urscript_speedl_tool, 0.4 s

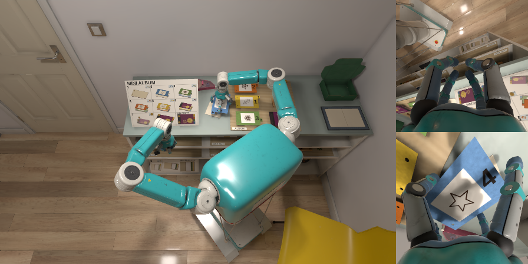R 140 1276 979, 2 100 0, -98 2 19, 101, tips 0 -58 123, 88 0 115, 0 57 123, -91 0 113. L -167 1164 591, 1 100 -1, -93 0 -36, 22, tips 0 18 123, 18 0 123, 0 -18 123, -18 0 123. Base. Camera 1327, -1 86 51, 100 1 0

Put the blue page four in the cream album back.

speedl(in_tool([0.019, 0.061, 0.008, -0.01, -0.01, 0.29]), a=5) # right
rq_move(78) # right
set_thumb([0.000, -0.003, 0.002]) # right
set_index([0.006, 0.000, -0.003]) # right
set_middle([0.000, 0.007, 0.000]) # right
set_ring([-0.003, 0.000, -0.004]) # right
speedl(in_tool([0.000, 0.000, 0.000, 0.00, 0.00, 0.00]), a=5) # left
rq_move(211) # left
set_thumb([0.000, 0.000, 0.000]) # left
set_index([0.000, 0.000, 0.000]) # left
set_middle([0.000, 0.000, 0.000]) # left
set_ring([0.000, 0.000, 0.000]) # left
set_base([0.000, 0.000, 0.000])
